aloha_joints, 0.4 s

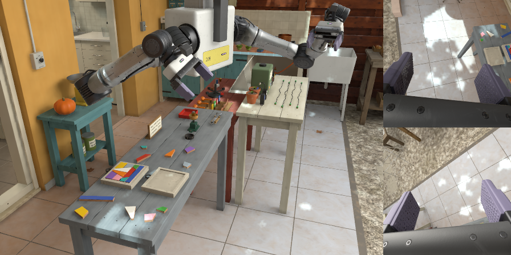R joints -39 65 68 129 -86 76 26, 350 -480 1491, 67 28 -69, 2 -93 -36, 94. L joints 62 31 -31 103 -80 88 -27, 517 105 1542, 1 -82 -57, -100 0 -1, 94. Torso joints 689. Base. Camera 946 -1262 1801, -57 71 -42, 78 62 -1
[1.085, 0.536, -0.539, 1.801, -1.390, 1.528, -0.466, 1.00, -0.681, 1.127, 1.194, 2.257, -1.500, 1.333, 0.450, 1.00, 0.689, 0.000, 0.000, 0.000]

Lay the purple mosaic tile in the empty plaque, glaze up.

[1.085, 0.536, -0.539, 1.801, -1.390, 1.528, -0.466, 1.00, -0.678, 1.128, 1.122, 2.248, -1.454, 1.282, 0.398, 1.00, 0.689, 0.000, 0.000, 0.000]
